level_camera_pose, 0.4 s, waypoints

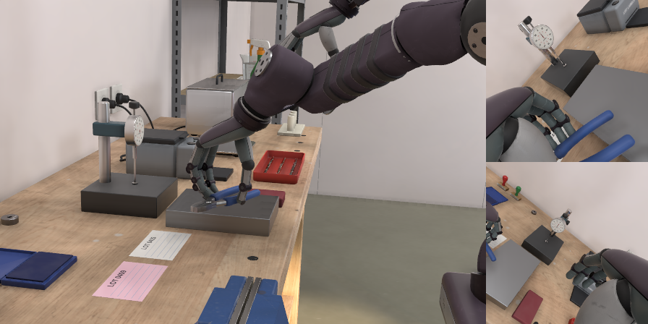R 145 135 1247, 0 100 0, -98 0 18, 114, tips 15 -24 137, 21 109 141, 4 109 141, -13 110 136, -28 111 118. L -19 319 1034, 0 100 0, 84 0 -54, 43, tips 14 -11 140, 21 -70 141, 4 -69 141, -13 -65 136, -27 -64 121. Camera 409, 1 24 97, 100 -3 0
R536534562500600500402500518114t500500500i500500500m500500500r500500500l500500500 L495580508500600500584500446043t500500500i500500500m500500500r500500500l500500500

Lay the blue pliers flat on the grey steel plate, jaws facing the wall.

L496580522500600500547500412028t501460489i498522492m500514495r500504499
